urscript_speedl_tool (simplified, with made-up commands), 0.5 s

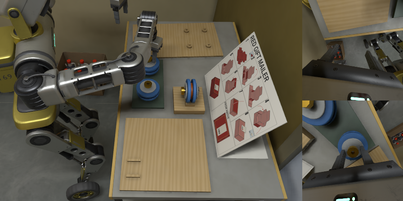R -9 815 846, 0 100 1, -90 -1 44, 44. L -145 768 1097, 0 100 0, -36 0 -93, 83. Base. Camera 909, 0 80 60, 100 0 0

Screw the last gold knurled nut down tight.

right: speedl(in_tool([0.001, 0.001, 0.000, 0.00, 0.00, 0.24]), a=5)
right: rq_move(194)
left: speedl(in_tool([0.000, 0.000, 0.000, 0.00, 0.00, 0.00]), a=5)
left: rq_move(63)
set_base([0.000, 0.000, 0.000])
